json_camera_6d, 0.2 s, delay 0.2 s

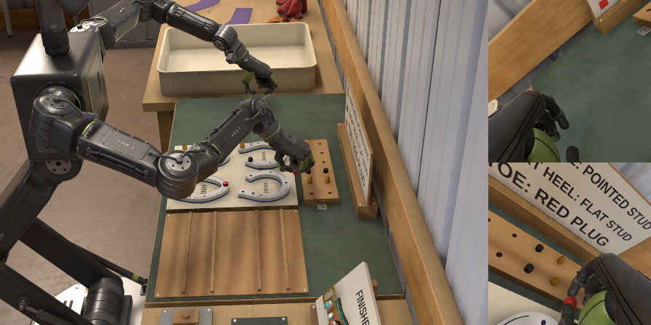R 137 30 1842, 5 85 53, 99 2 -13, 3, tips 18 33 106, 18 58 109, 6 44 63, -10 42 57, -22 40 52. L 51 -217 2246, 3 85 53, -100 3 1, 13, tips 17 -27 106, 17 -67 108, 6 -43 74, -10 -40 66, -21 -39 59. Base. Camera 1076, -4 -84 -54
{"right": {"position": [0.137, 0.030, 1.842], "rotation": [0.122, -0.530, 0.839, 0.991, 0.020, -0.131], "gripper": 0.003, "thumb": [0.018, 0.033, 0.106], "index": [0.018, 0.058, 0.109], "middle": [0.006, 0.044, 0.063], "ring": [-0.010, 0.042, 0.057], "little": [-0.022, 0.040, 0.052]}, "left": {"position": [0.051, -0.217, 2.246], "rotation": [0.010, 0.526, -0.851, -0.999, 0.035, 0.010], "gripper": 0.013, "thumb": [0.017, -0.027, 0.106], "index": [0.017, -0.067, 0.108], "middle": [0.006, -0.043, 0.074], "ring": [-0.010, -0.040, 0.066], "little": [-0.021, -0.039, 0.059]}, "base": [0.000, 0.000, 0.000]}

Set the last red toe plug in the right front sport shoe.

{"right": {"position": [0.114, 0.046, 1.864], "rotation": [0.122, -0.534, 0.836, 0.992, 0.029, -0.126], "gripper": 0.000, "thumb": [0.019, 0.043, 0.100], "index": [0.021, 0.045, 0.101], "middle": [0.006, 0.045, 0.062], "ring": [-0.011, 0.043, 0.055], "little": [-0.022, 0.042, 0.051]}, "left": {"position": [0.052, -0.217, 2.246], "rotation": [0.010, 0.526, -0.851, -0.999, 0.035, 0.010], "gripper": 0.013, "thumb": [0.017, -0.027, 0.106], "index": [0.017, -0.067, 0.108], "middle": [0.006, -0.043, 0.074], "ring": [-0.010, -0.040, 0.065], "little": [-0.021, -0.039, 0.059]}, "base": [0.000, 0.000, 0.000]}
